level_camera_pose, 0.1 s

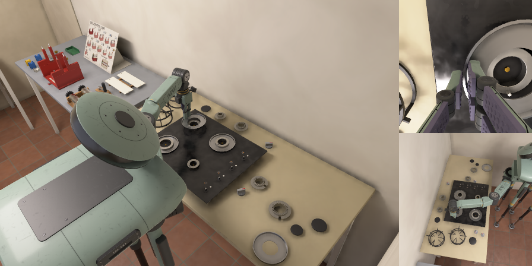R -159 1057 1347, -1 100 0, 68 0 -73, 6. Base. Camera 1972, -5 66 75, 100 8 0
R460764587499600500568500427006 B500500500

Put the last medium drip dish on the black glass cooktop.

R460765587500600500568500427000
